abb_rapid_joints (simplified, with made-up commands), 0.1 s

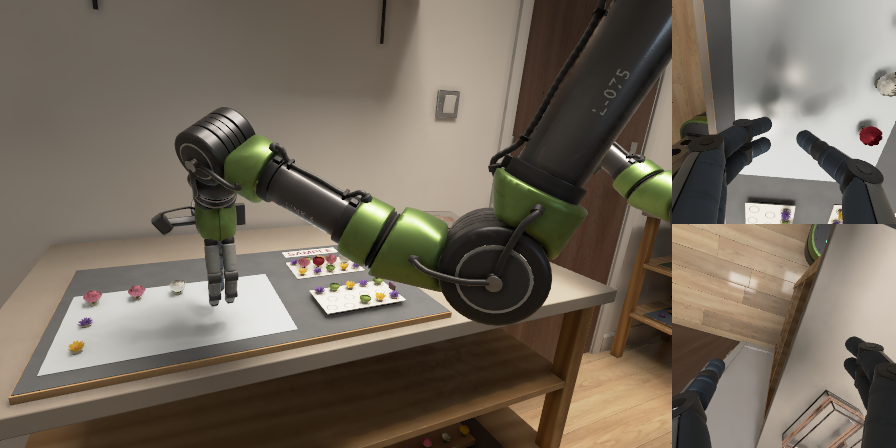R joints -5 16 106 -38 -103 -125, 559 -247 124, -1 0 -100, -42 91 0, 123, tips 0 -71 145, 12 70 146, -12 70 146. L joints 51 13 100 29 -85 137, 437 571 66, 0 -2 -100, 100 5 -1, 25, tips 0 22 146, 12 -21 147, -12 -21 147. Torso joints 627. Base. Camera -140 607 337, 90 -35 -28, -35 -94 4
T_ROB_R: MoveAbsJ [-4.7,15.9,106.1,-38.1,-102.9,-125.4], v10, fine, tool0;
T_ROB_R: g_MoveTo 123.3;
T_ROB_R: Set_thumb [0.0,-70.8,145.4];
T_ROB_R: Set_index [11.5,69.7,146.5];
T_ROB_R: Set_middle [-11.5,69.7,146.5];
T_ROB_L: MoveAbsJ [50.9,13.0,100.0,29.1,-85.1,136.9], v10, fine, tool0;
T_ROB_L: g_MoveTo 25.2;
T_ROB_L: Set_thumb [0.0,21.6,145.6];
T_ROB_L: Set_index [11.5,-20.8,147.1];
T_ROB_L: Set_middle [-11.5,-20.5,146.7];
Set_torso [626.5];
Set_base [0.0,0.0,0.0];

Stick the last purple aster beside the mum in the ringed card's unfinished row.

T_ROB_R: g_MoveTo 124.2;
T_ROB_R: Set_thumb [0.0,-71.0,145.3];
T_ROB_R: Set_index [11.5,70.4,146.7];
T_ROB_R: Set_middle [-11.5,70.4,146.7];
T_ROB_L: MoveAbsJ [54.4,22.3,86.7,30.7,-82.7,131.6], v600, fine, tool0;
T_ROB_L: g_MoveTo 25.5;
T_ROB_L: Set_thumb [0.0,21.9,145.6];
T_ROB_L: Set_index [11.5,-21.0,147.1];
T_ROB_L: Set_middle [-11.5,-20.6,146.7];
